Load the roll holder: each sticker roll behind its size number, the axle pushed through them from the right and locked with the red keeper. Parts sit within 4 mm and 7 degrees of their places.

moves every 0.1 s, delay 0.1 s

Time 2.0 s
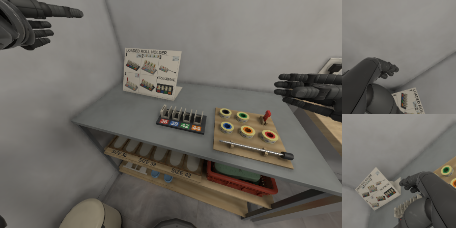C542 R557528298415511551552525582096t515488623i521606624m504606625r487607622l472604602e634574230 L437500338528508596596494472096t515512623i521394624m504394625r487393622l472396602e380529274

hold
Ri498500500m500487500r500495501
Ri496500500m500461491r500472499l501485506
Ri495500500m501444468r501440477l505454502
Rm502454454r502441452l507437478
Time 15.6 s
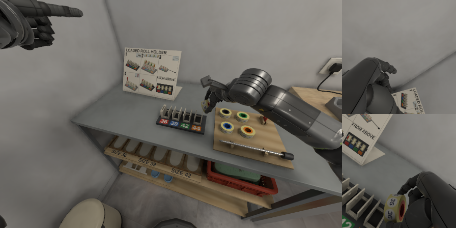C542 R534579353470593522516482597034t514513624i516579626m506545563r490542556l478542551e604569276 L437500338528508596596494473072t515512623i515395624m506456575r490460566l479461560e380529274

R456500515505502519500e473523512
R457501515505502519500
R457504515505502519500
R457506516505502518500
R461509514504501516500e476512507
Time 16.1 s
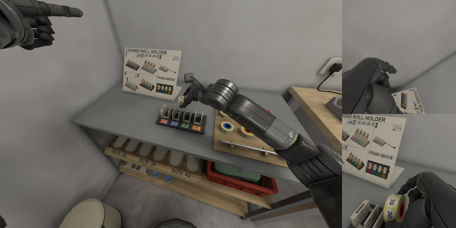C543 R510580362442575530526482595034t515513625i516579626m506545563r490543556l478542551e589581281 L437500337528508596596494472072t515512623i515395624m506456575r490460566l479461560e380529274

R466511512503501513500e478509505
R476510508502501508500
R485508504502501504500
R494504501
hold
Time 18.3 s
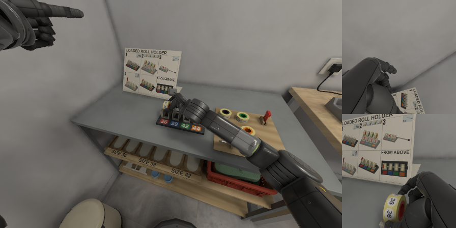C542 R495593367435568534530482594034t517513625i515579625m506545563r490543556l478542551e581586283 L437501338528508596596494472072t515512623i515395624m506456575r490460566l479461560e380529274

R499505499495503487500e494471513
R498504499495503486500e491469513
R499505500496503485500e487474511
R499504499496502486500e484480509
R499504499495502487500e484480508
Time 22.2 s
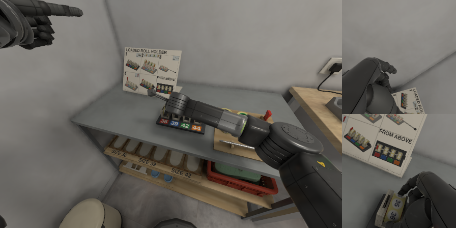C543 R495598367466590528531482594034t515513624i515579626m506545563r490543556l478542551e572567290 L437500337528508596596494472072t515512623i515395624m506456575r490460566l479461560e381529274

R500499499500500500500t500499500
R500499498t500498500i499502500
R500498498t500498500i500502500
R501494499t500495500i500505500m500500501r500500501l500500501
R501488499500499499500t500492500i500509500m500499505r500498503l500498504
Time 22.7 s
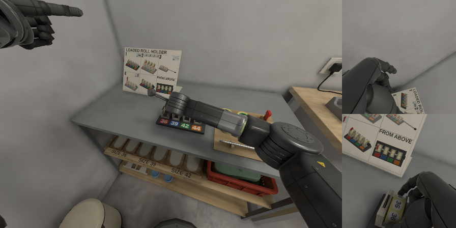C543 R495597367466590528531483594038t515510624i515582626m506545563r490543556l478542551e572566290 L437500337528508596596494472072t515512623i515395624m506456575r490460566l479461560e381529274

R504480497500499497500t500494500m500499506r500499503l500499503
R508473495500498495500m500500506r500498506l501499504
R514471492499496492500m500500506l501500502
R520472490499494488500m500500505r500500504l501498504
R525478487498493485500r500500502l501499504
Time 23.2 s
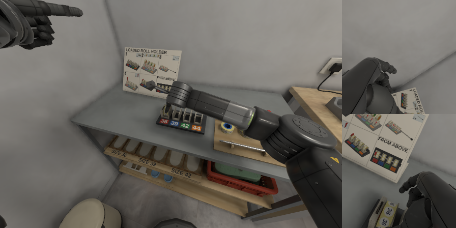C543 R499586365474593526525480595049t515503624i515590626m506544571r490540563l478540556e576557290 L437500337528508596596494472072t515512623i515395624m506456575r490460566l479461560e381529274

R529485485498492483500m500500502r500500502l501499503
R531490484498492483500r500500502l500500502
R531492484498492483500r500500502
R532494484498492483500
R532496483498492483500
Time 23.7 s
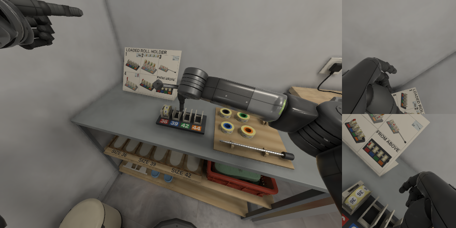C543 R516580357500598521504479598049t515503624i515590626m506544574r490541566l478539560e587547286 L437500337528508596596495472072t515512623i515395624m506456575r490460566l479461560e380529274

R532497483498492483500
R532498483498492483500
R532500483497493483500
R532500483498493483500
R532502483498492483500
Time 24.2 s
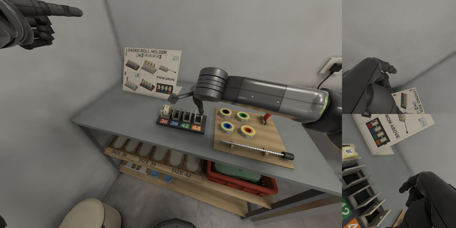C543 R534579349528594520484484597049t515503624i515590626m506544574r490541566l478539560e597541280 L437500337528508596596495472072t515512623i515395624m506456575r490460566l479461560e380529274

R532504483498492483500
R531506484498492483500
R531508484498493483500
R529511485498494486500
R524512487498495489500
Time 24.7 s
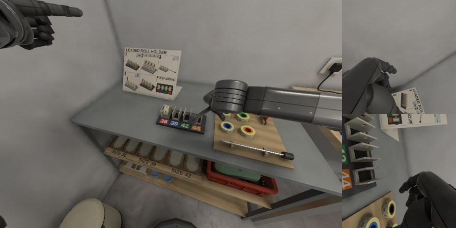C543 R550582341551583523468494594049t515503624i515590626m506544574r490541566l478539560e605538275 L437500337528508596596495472072t515512623i515395624m506456575r490460566l479461560e380529274

R517510491499496492500
R510507494500498496500
R505504496
hold
R501499499500500500500
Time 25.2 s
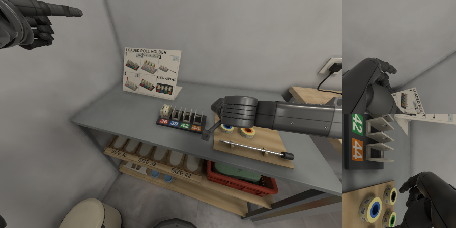C543 R558587337559577525462499592049t515503624i515590626m506544574r490541566l478539560e611540271 L437500338528508596596494472072t515512623i515395624m506456575r490460566l479461560e380529274

hold
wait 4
R503505501
R507512502
R512522503
R515528504
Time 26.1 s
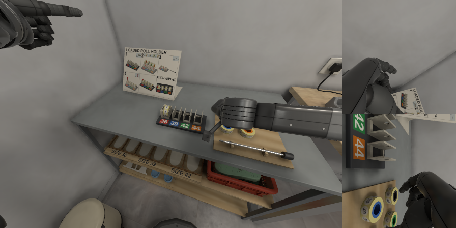C543 R560591338559577525462500592049t515503624i515590626m506544574r490541566l478539560e612543270 L437500338528508596596494472072t515512623i515395624m506456575r490460566l479461560e380529274

R511529503500500500500
R506526501
R502521499
R501514499
R500506499
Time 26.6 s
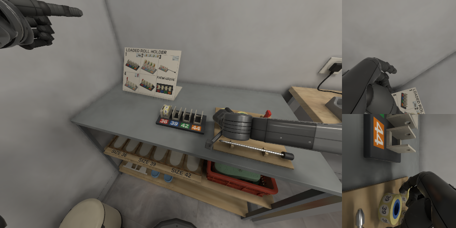C543 R564605340559577524462500593049t515503624i515590626m506544574r490541566l478539560e613549270 L437500337528508596596494472072t515512623i515395624m506456575r490460566l479461560e380529274

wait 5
R501499499
hold
Rt500502500i500499500
Rt500508500i500494500
Rt500512500i500490500
Rt500511500i500490500
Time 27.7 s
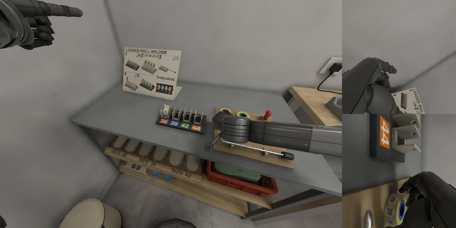C543 R563606340559577524462500592043t515507624i515587626m506544574r490541566l478539560e613550270 L437500338528508596596494472072t515512623i515395624m506456575r490460566l479461560e380529274

Rt500499500i500498500
Rt501503500i501497500m500500499r500500499l501500499
Rt501510499i501490499m500500497r500500497l501500497
Rt501517498i502484498
Rm500500497r500500497l501500497
R500495499t501519497i502482497m500500497r500500497l501500497
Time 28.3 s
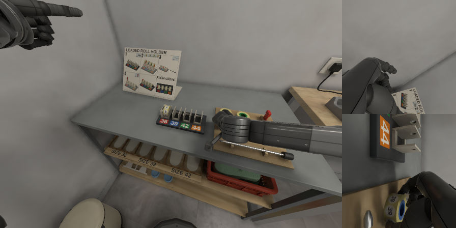C543 R564606340559577524462500592033t515514624i515580625m506544571r490541564l479539557e613550270 L437500338528508596596494472072t515512623i515395624m506456575r490460566l479461560e380529274

R500489499500500501500m500500497
R499480500500501504500m500500497r500500497l500500498
R497473501501502508500m500500497r500500497l500500498
R494471503501503512500
R490472504501504516500m500500497r500501497l500501498
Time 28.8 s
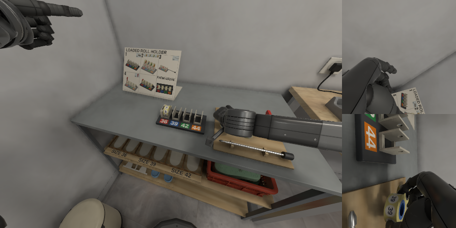C543 R562597340553581524464496593033t515514624i516580625m506544567r490540559l479539553e614546268 L437500337528508596596494472072t515512623i515395624m506456575r490460566l479461560e380529274

R487475506501505518500
R485479507501505519500
R483482508501505519500m500501498r500501499l500501499
R482484508501505519500
R481486508501505518500
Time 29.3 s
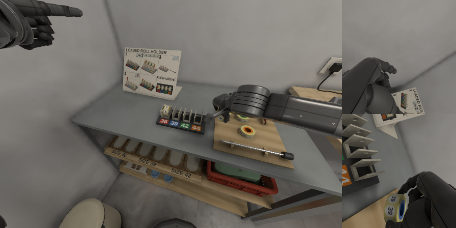C543 R553586344525594521476485596033t515514624i516580625m506545563r490542557l478541551e614546269 L437500338528508596596494472072t515512623i515395624m506456575r490460566l479461560e380529274

R480487509501505519500r499501499l500501500
R479489509501505519500
R479491509501505519500
R479492509502505519500
R478493508502504519500
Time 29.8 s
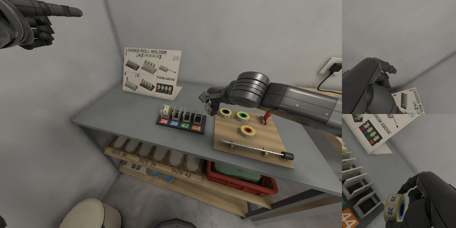C543 R540581350494597522492478597033t515514624i516580625m506545563r490543556l478542551e611550272 L437500337528508596596494472072t515512623i515395624m506456575r490460566l479461560e380529274

R478494509501504519500
R479495509501505518500
R478497509501505518500
R478498509502505519500
R477500509502505519500
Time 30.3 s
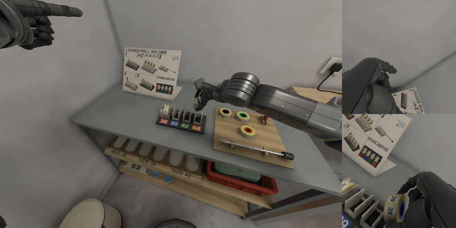C543 R527579355463590525508476597033t515514624i516580625m506545563r490543556l478542551e607558275 L437500337528508596596494472072t515512623i515395624m506456575r490460566l479461560e380529274

R478501509501505519500
R478503508501505519500
R478506508501505519500
R480509507502504516500
R483512506501504513500t503518497i501482497
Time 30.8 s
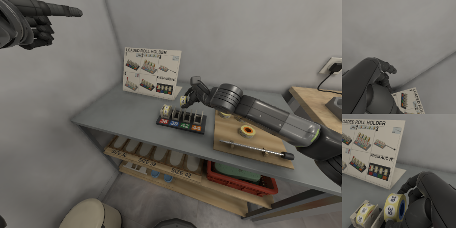C543 R514580361438572531525480595033t515514624i516580625m506545563r490543556l478542551e601570278 L437500337528508596596494472072t515512623i515395624m506456575r490460566l479461560e380529274

R488510504501503509500
R493507502501501506500
R498504500
R500501499t500518497
hold
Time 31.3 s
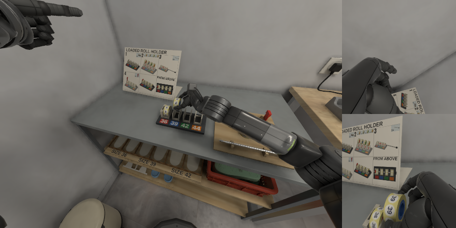C543 R509585363430563534530483594033t517514624i515580625m506545563r490543556l478542551e598577278 L437500337528508596596494472072t515512623i515395624m506456575r490460566l479461560e380529274

hold
hold
hold
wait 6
R501501499
R501505499
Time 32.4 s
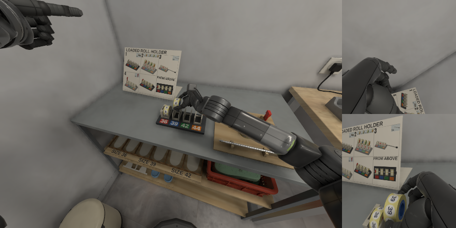C543 R508585363431563534530482594033t516514624i515580625m506545563r490543556l478542551e598577278 L437500337528508596596494472072t515512623i515395624m506456575r490460566l479461560e380529274

R501511499500500499500
R500514499499500498500t499518497
R499514499498500496500
R499512499498501493500
R499507499497502489500
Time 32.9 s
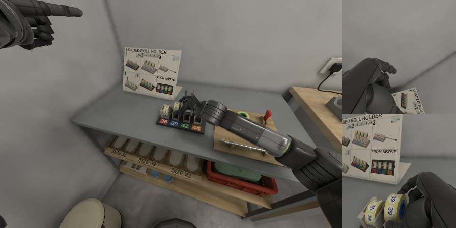C543 R508592363435568533529483594033t514514624i515580625m506545563r490543556l478542551e596578278 L437500337528508596596494472072t515512623i515395624m506456575r490460566l479461560e380529274

R499505499496503487500
R499504499496503486500
R499505499495502485500
R499504499495502485500
R499504499496503487500
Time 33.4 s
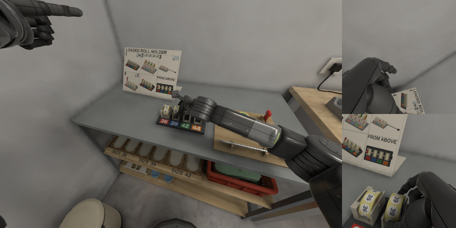C543 R508596363456585529529483594033t514514624i515580625m506545563r490543556l478542551e590570284 L437500337528508596596494473072t515512623i515395624m506456575r490460566l479461560e380529274

R499503499497502490500
R500501499498501493500t502518498
hold
hold
hold
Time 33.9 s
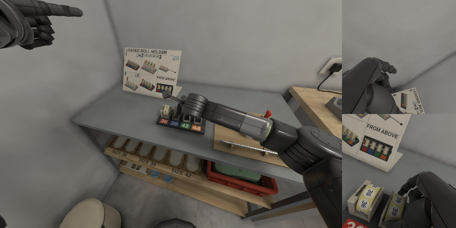C543 R508598363466590527529483594032t515515624i515579625m506545563r490543556l478542551e586567286 L437500337528508596596495472072t515512623i515395624m506456575r490460566l479461560e381529274

hold
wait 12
Rt501513498i501487499
R500501499501500501500t500505500i500496500
Rt500499500i500501500
R500500499500500500500t500498500i500501500
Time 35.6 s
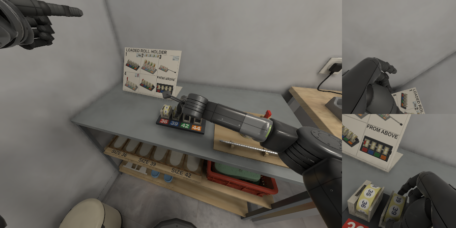C543 R508598363466590527529482594034t515514625i515581625m506545563r490543556l478542551e586567286 L437500337528508596596494472072t515512623i515395624m506456575r490460566l479461560e380529274

Rt500498500i500501500
Rt500498500i500501500
R500494499t500494500i500505500m500500502r500499501l500499501
R501488499500500500500t500491500i500510500m500499506r501497503l500500503
R505478499499500498500i500507500m500498507r500498506l500499504
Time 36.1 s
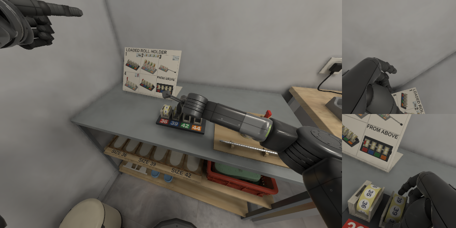C543 R508596363466590527529483594043t515507625i515587625m506544565r490541557l478541552e586566286 L437500337528508596596494472072t515512623i515395624m506456575r490460566l479461560e380529274

R511471498498499495500m500499507r500499504
R520469498497499490500m500500505r500500503l501498504
R528471498496499486500m500500504r500500502
R535478498495498484500r500500502l501499503
R539485497494498483500r500500502
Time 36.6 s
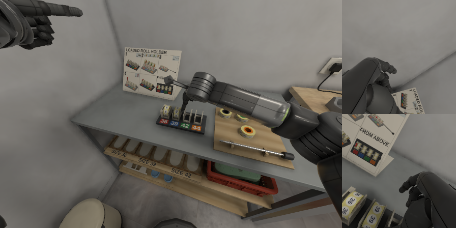C543 R520582362484597521524483596049t515503624i515591625m506543574r490540563l479539558e589553286 L437500337528508596596494472072t515512623i515395624m506456575r490460566l479461560e381529274

R542490497494498482500r500500502l500500502
R542492497494498481500r500500502
R542495497494498481500r500500502
R542497497494498482500
R543498497494498482500
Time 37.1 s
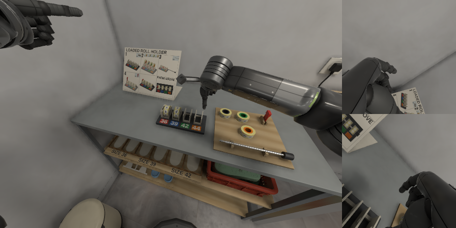C543 R544579361517598510515488598049t515503624i515591625m506543574r490540566l478539560e594544283 L437500337528508596596494472072t515512623i515395624m506456575r490460566l479461560e380529274

R544500496494498481500
R543502496494498481500
R542503497494498482500
R542505497494498482500
R542508496495498482500e509503495
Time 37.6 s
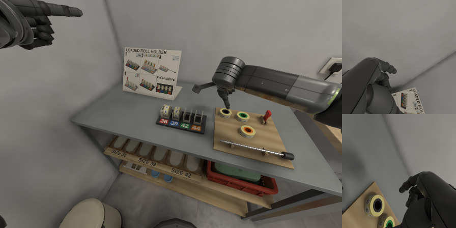C543 R568581359549587500508495600049t515503624i515591625m506543574r490540566l478539560e599540279 L437500337528508596596494472072t515512623i515395624m506456575r490460566l479461560e380529274

R538511496495498485500
R532514497496498488500
R522512498497499492500
R513508498499500495500
R506503498
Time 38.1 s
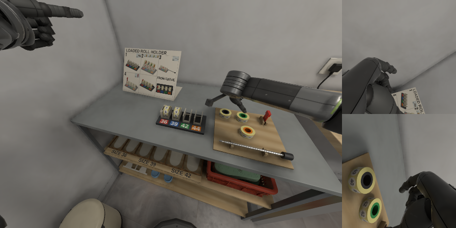C542 R583587358565576496505500600049t515503624i515591625m506543574r490540566l478539560e603543277 L437501338528508596596495472072t515512623i515395624m506456575r490460566l479461560e380529274

hold
hold
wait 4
R504505499
R508512499
R513521498
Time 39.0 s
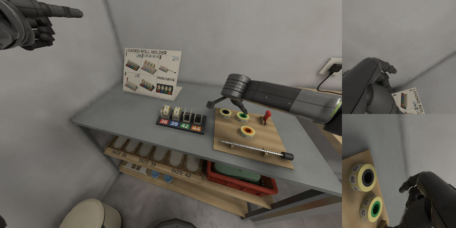C542 R585590358566575497505500600049t515503624i515591625m506543574r490540566l478539560e604544277 L437501338528508596596494472072t515512623i515395624m506456575r490460566l479461560e380529274

R515528498
R513530498
R507527498
R502520499500499500500
R501514499
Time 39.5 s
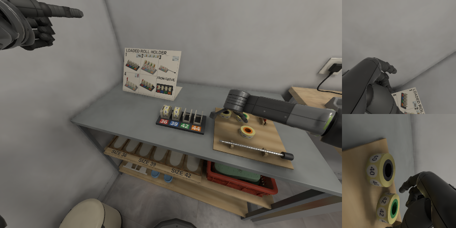C542 R589604358566575497505500600049t515503624i515591625m506543574r490540566l478539560e607551275 L437500338528508596596495472072t515512623i515395624m506456575r490460566l479461560e380529274

R501506499
hold
hold
R500499499
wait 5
Rt500504500i500496500
Rt500509500i500490500
Rt500512500i500488500
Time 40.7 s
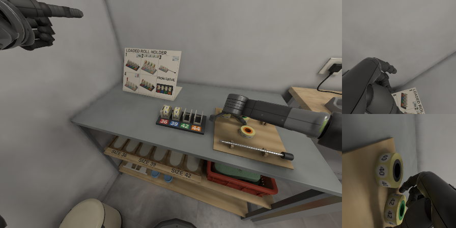C542 R589606358566575497504500600046t515505624i515588625m506543574r490540566l478539560e607552276 L437501338528508596596494472072t515512623i515395624m506456575r490460566l479461560e380529274

Rt499511500i500489500
Rt500503500i500495500
Rt500503500i501495500r500500499
Rt501510499i501489499m500500498r500500497l501500498
Rt501517498i502483498m500500497
R501498499m500500497r500500497l501501497
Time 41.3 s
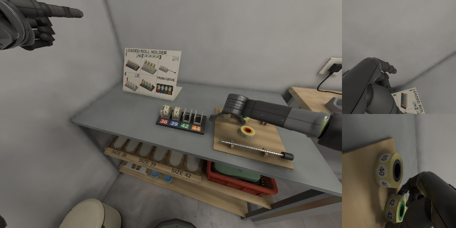C542 R589606358566575497504500600034t515512625i515580626m506543573r490540564l479539559e607552276 L437500338528508596596494472072t515512623i515395624m506456575r490460566l479461560e380529274

R501493499t501518498i502481497m500500497r500500497
R500487499501500502500m500500497r500500497l501500498
R497479499502500505500m500500497r500500497l500500498
R494472499503501509500m500500497r500500497l500500498
R490469499503501513500
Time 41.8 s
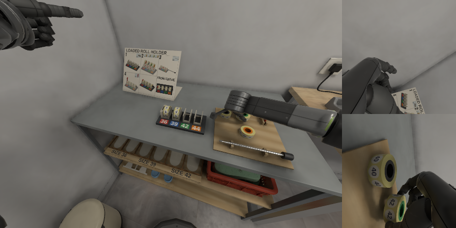C542 R588600358562579498505499600033t516512625i516579626m506543568r490540560l479540555e608548274 L437500338528508596596495472072t515512623i515395624m506456575r490460566l479461560e380529274

R485471498504501516500t501519497i501482497m500500497r500501497l500501498
R481474498505501517500
R479479499505501518500
R477482499505501518500m500501498r500501499l500501498
R476485499505501518500
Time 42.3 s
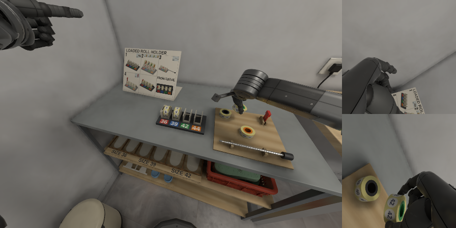C542 R578587358536593504508493599033t516513625i515579626m506543565r490541557l478541553e611546271 L437500338528508596596495472072t515512623i515395624m506456575r490460566l479461560e380529274

R475487499505501518500
R475489499505501518500m500501499r499502499
R474490498505500518500
R474491498505500519500
R473492499505501519500
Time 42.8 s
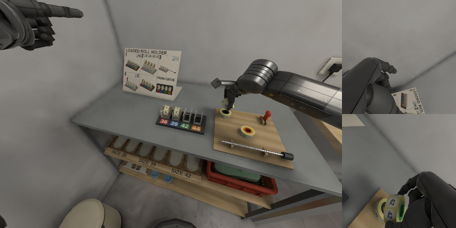C542 R562582358503599513512487598034t516513625i515579626m506545563r490543556l478542551e612549270 L437501338528508596596494472072t515512623i515395624m506456575r490460566l479461560e380529274

R473494499505501518500
R473495499505501518500
R473496498505501518500
R473497498505501518500
R473498498506501518500
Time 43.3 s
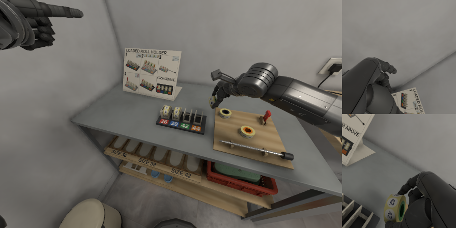C542 R546579358471593522519484597034t516513625i515579626m506545562r490543556l478542551e613555271 L437501338528508596596494472072t515512623i515395624m506456575r490460566l479461560e380529274

R473500499506501519500
R472502499505500518500
R472505499505500518500
R473507498505501517500
R477510498504501515500
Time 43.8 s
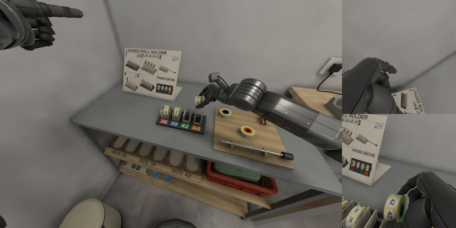C542 R530580359443576530526482595034t516513625i515579626m506545562r490543556l478542551e611568271 L437501338528508596596494472072t515512623i515395624m506456575r490460566l479461560e380529274

R481511498504500512500
R487510499502500508500
R493507499501501504500
R498502499501501502500
R500500499
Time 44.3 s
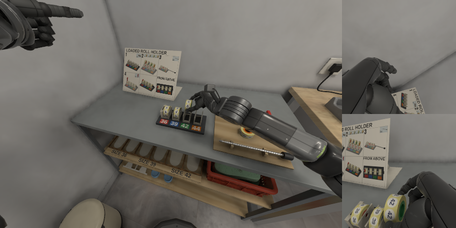C542 R522585359432565534530483594034t516513625i515579626m506545562r490543556l478542551e608576271 L437500338528508596596494472072t515512623i515395624m506456575r490460566l479461560e380529274

hold
hold
hold
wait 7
R500501499
R500505499500499499500
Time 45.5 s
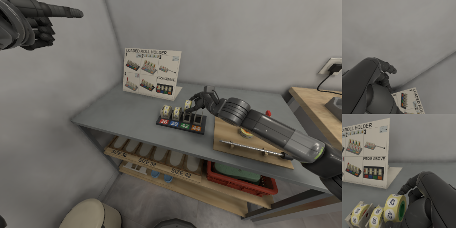C542 R522585359432565534530483594034t516513625i515579626m506545562r490543556l478542551e608576271 L437501338528508596596494472072t515512623i515395624m506456575r490460566l479461560e380529274

R501510499
R501513499500500499500
R500514499499501496500
R499511499498501493500
R499508499497502490500
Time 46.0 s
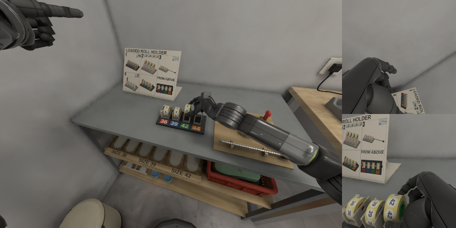C542 R521592359436569533529483594034t516513625i515579626m506545562r490543556l478542551e607578272 L437500338528508596596495472072t515512623i515395624m506456575r490460566l479461560e380529274

R499506499496502487500
R499505499496503486500
R499504499496503486500
R499504499496503486500
R499504499496502487500t500518498
